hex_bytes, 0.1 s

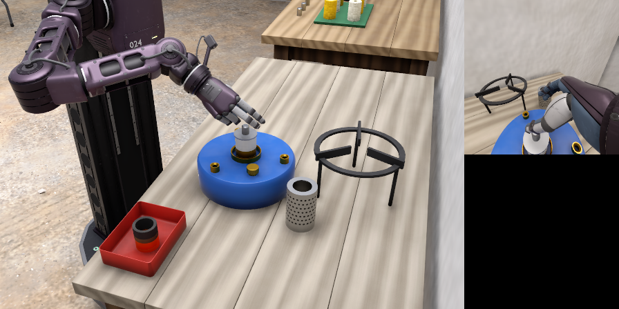R 23 490 882, 64 73 23, 40 -6 -91, 56, tips 13 6 106, 20 75 107, 6 73 106, -8 34 50, -18 33 45. Base. Camera 1474, -2 55 83, 100 3 0

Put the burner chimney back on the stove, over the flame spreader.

7F291184A7DD86783D08580080080080182280080080080080080281A800800800800800800
